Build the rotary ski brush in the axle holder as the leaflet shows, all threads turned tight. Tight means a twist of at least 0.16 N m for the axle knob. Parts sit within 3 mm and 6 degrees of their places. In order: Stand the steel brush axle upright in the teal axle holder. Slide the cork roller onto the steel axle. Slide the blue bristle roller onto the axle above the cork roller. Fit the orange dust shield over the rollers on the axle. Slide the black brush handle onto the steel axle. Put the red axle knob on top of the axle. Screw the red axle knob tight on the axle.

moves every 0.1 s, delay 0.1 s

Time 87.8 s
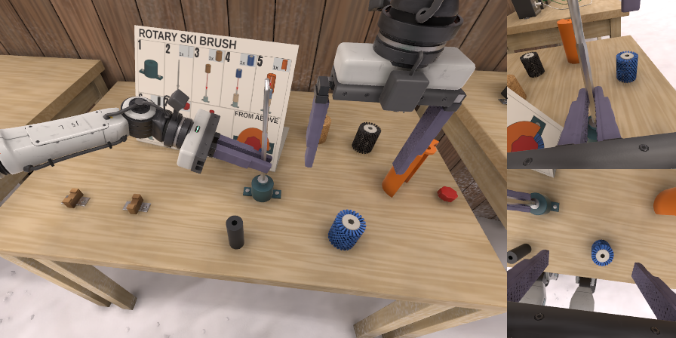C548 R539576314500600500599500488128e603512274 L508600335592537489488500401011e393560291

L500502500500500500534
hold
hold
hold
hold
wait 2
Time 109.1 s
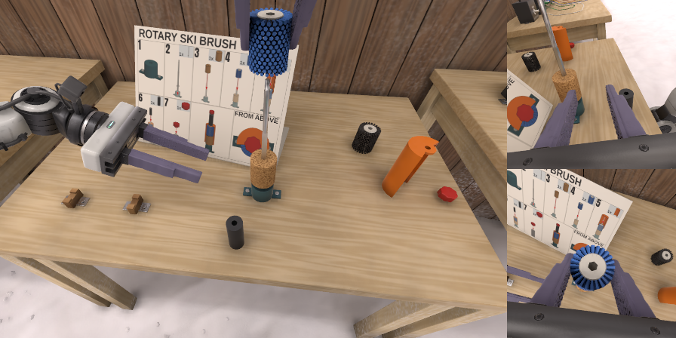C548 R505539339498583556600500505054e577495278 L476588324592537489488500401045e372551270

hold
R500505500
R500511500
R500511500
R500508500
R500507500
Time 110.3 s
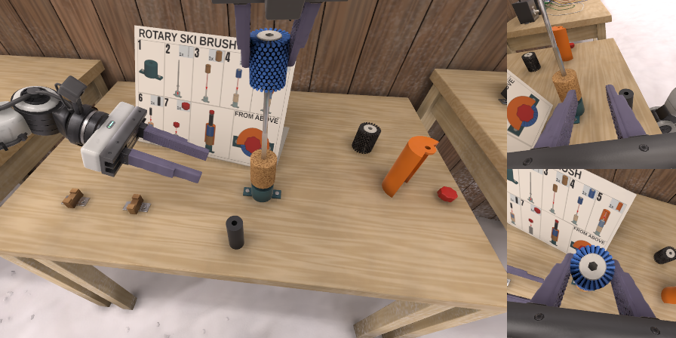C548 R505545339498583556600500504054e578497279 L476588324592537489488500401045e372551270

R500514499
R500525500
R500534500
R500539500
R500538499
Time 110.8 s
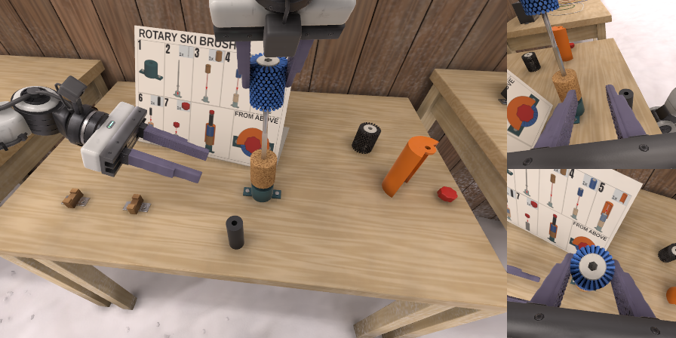C548 R505556339498583556600500504054e579501281 L476588324592537489488500401045e372551270

R500532499
R500526500
R500528500
R500532500
R500531499
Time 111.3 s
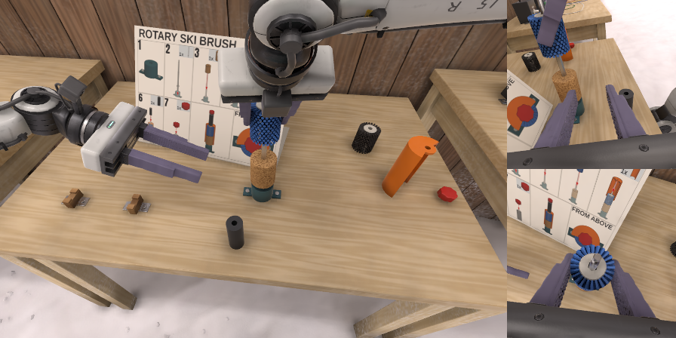C548 R505574339498583556600500504054e579509285 L476588324592537489488500401045e372551270

R500526499e497510505
R500519499e498505503
R499512499
R500505500
hold
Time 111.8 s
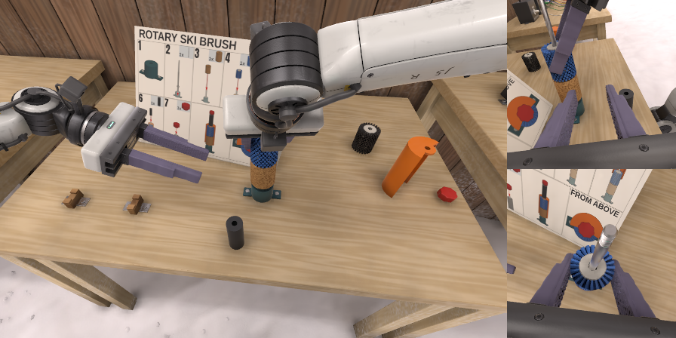C548 R504587338498583556600500504054e578514287 L476588324592537489488500401045e372551270

hold
hold
R500501500500500500532
hold
hold
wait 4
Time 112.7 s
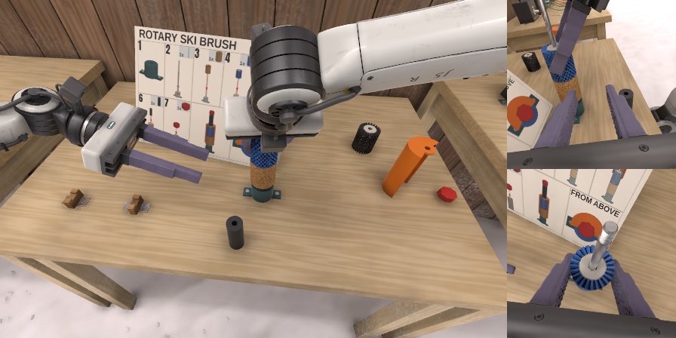C548 R504587338497583556600500505064e578514287 L476588324592537489488500401045e372551270

hold
hold
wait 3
R500494496
R501487491500501500500
R502478481499504500500
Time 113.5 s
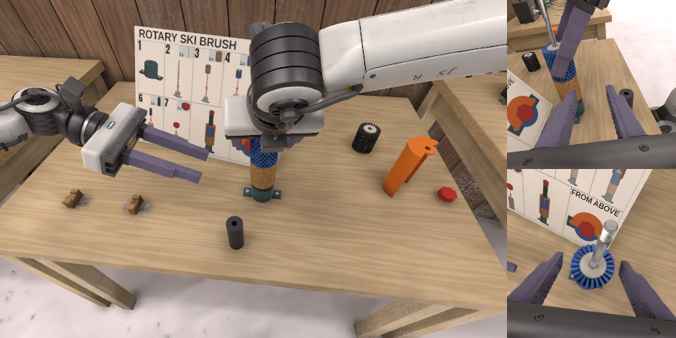C548 R504586337497583556600500504086e578514287 L476588324592537489488500401045e372551270

R504473471497508500503
R510474467494515500500
R517479467492523500504
R524487475492527501500
R530493485492528502500
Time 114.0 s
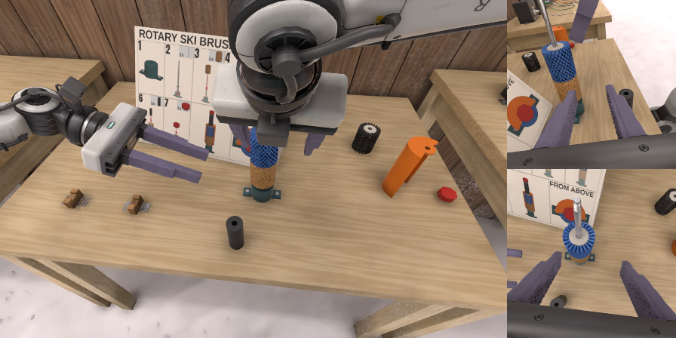C548 R510573321511587547597500477090e577505283 L476588324592537489488500401045e372551270

R537497495493529503500
R541500502493530504503
R544503507494531504500e520503494
R545505511495531504500
R545506513496531504500
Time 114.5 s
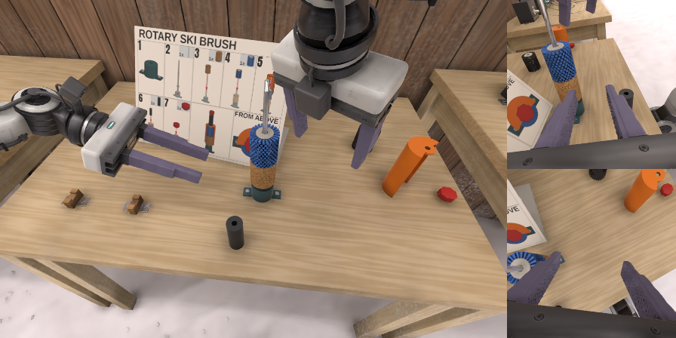C548 R532572321525594525569501427093e585504281 L476588324592537489488500401045e372551270

R545508514497532505503
R543509513497532506500
R541510512498533506500
R540511512499534507500
R539512512500535508504
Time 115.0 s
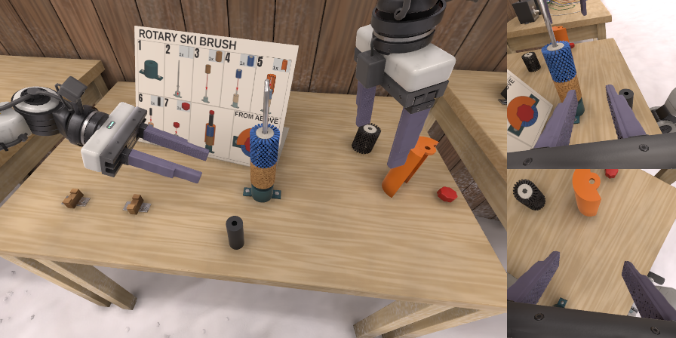C548 R556577328523597503512500401096e597511278 L476588324592537489488500401045e372551270

R539511512501536508500
R539509512502536507500e519508488
R540507513504536507500e519506486
R540506515505536507504
R536509513504531505500
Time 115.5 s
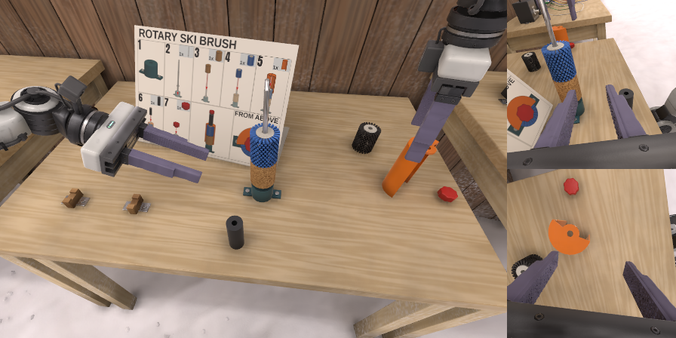C548 R578582335506600496445500417104e608516271 L476588324592537489488500401045e372551270

R529512511504524503500
R517513507503514502500
R507513503501506501500
R502508501
hold
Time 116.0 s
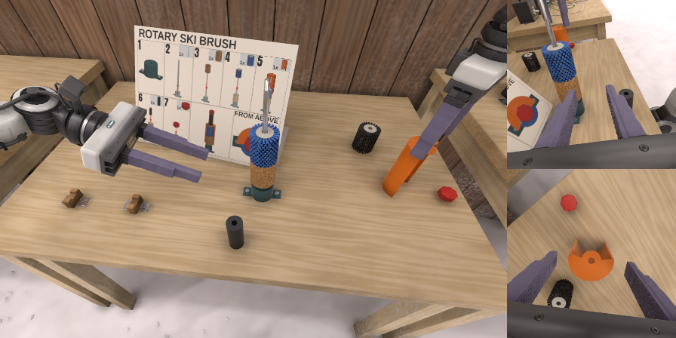C548 R589589339499600499421499438104e614521268 L476588324592537489488500401045e372551270

hold
hold
R500505500
R500510500
R500514500
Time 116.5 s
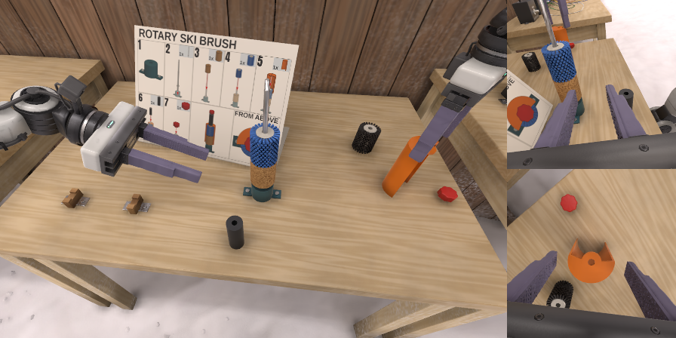C548 R589590339500600500422500438104e614522268 L476588324592537489488500401045e372551270

R500515500
R500513500
R500509500
R500504500
hold
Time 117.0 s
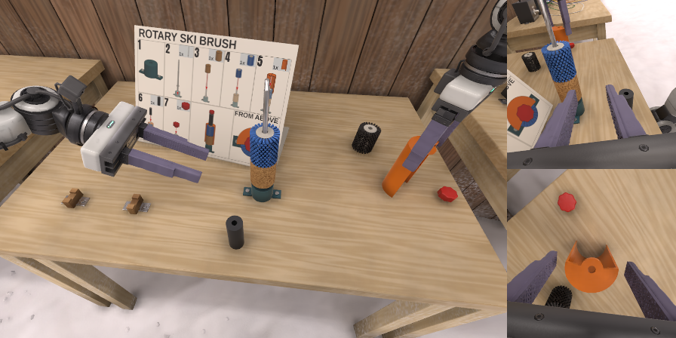C548 R589597339500600500422500438104e614525268 L476588324592537489488500401045e372551270

R500500500500500500464
hold
hold
hold
hold
hold
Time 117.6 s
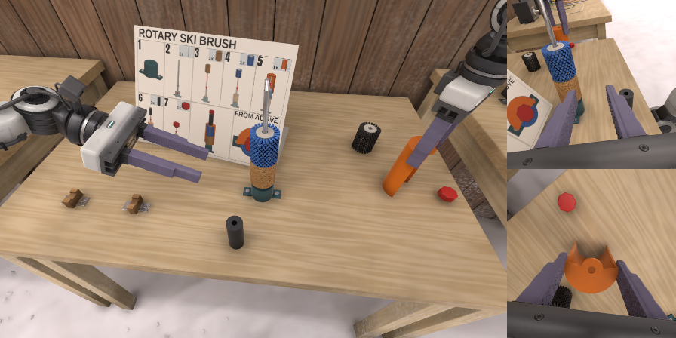C548 R589597339500600500422500438073e614525268 L476588324592537489488500401045e372551270

hold
R500500500500500500495
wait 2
R500492500
R498484500501501500500
R488477502501503500500
R476474503501506500500
R461474504501510501500e483483512
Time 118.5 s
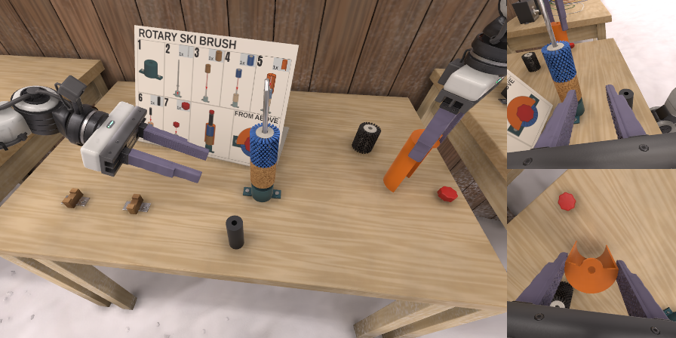C548 R587591339500600501420500440073e614522268 L476587324592537489488500401045e372551270

R449474505501512501500e478481513
R445473504501514501500
R445472503501514501500
R447470503502514501500
R447470504502514501500
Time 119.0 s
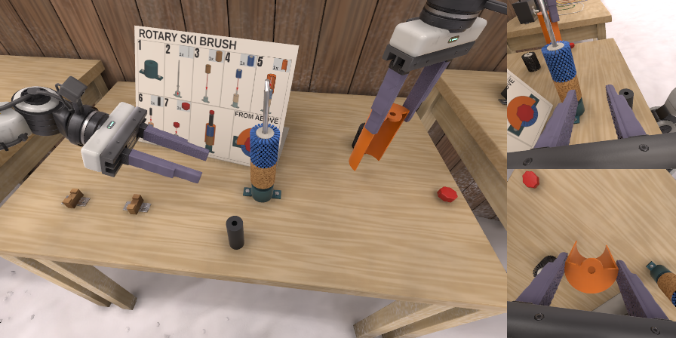C548 R561576341499600503408500460073e601513276 L476588324592537489488500401045e372551270

R447471508502513501500
R446473511503512501500
R445475513504512501500
R446476512504513501500
R447475507503513501500
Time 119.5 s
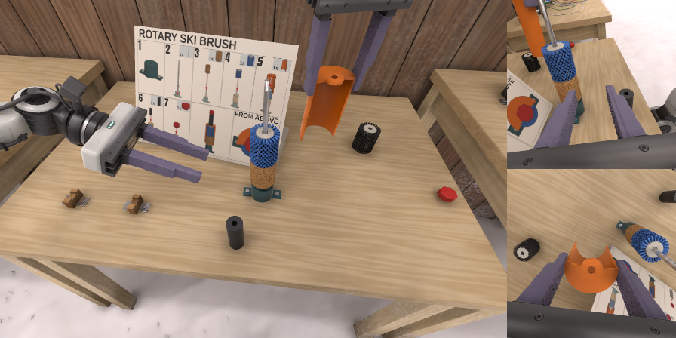C548 R531560346499600508401500484073e578505283 L476588324592538489488500401045e372551270

R451474499501512500500
R461475486498511500500
R472479475495510500500
R485491473493507501500
R493504477494504501500e504496498
